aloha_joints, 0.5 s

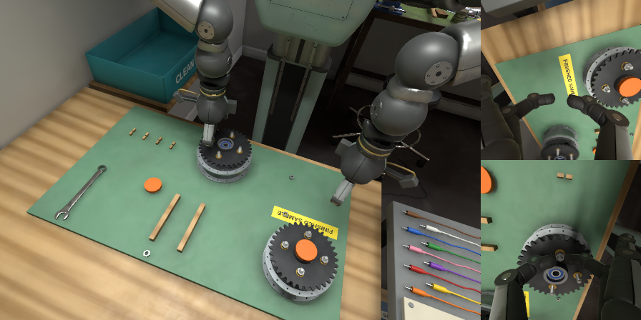R joints 99 32 -116 128 -69 -6 -10, 382 -136 95, -1 0 -100, -98 -21 1, 10, tips 0 -15 129, 23 92 138, 0 12 130, -23 92 138. L joints 111 41 -122 118 -68 6 -35, 463 209 145, 0 0 -100, 95 -31 0, 16, tips 0 18 129, 23 -102 129, 0 -16 131, -23 -102 130. Torso joints 758. Base. Camera 869 65 626, -64 -15 -76, -34 94 10
[1.943, 0.710, -2.123, 2.053, -1.180, 0.112, -0.604, 0.13, 0.000, 0.018, 0.129, 0.023, -0.102, 0.129, 0.000, -0.016, 0.131, -0.023, -0.102, 0.130, 1.736, 0.566, -2.017, 2.226, -1.201, -0.098, -0.173, 0.08, 0.000, -0.015, 0.129, 0.023, 0.092, 0.138, 0.000, 0.012, 0.130, -0.023, 0.092, 0.138, 0.758, 0.000, 0.000, 0.000]

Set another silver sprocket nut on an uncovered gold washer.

[1.927, 0.699, -2.120, 2.071, -1.172, 0.091, -0.574, 0.13, 0.000, 0.018, 0.129, 0.023, -0.102, 0.129, 0.000, -0.015, 0.131, -0.023, -0.102, 0.129, 1.756, 0.578, -2.006, 2.241, -1.213, -0.076, -0.168, 0.12, 0.000, -0.017, 0.129, 0.023, 0.102, 0.129, 0.000, 0.015, 0.130, -0.023, 0.102, 0.130, 0.758, 0.000, 0.000, 0.000]
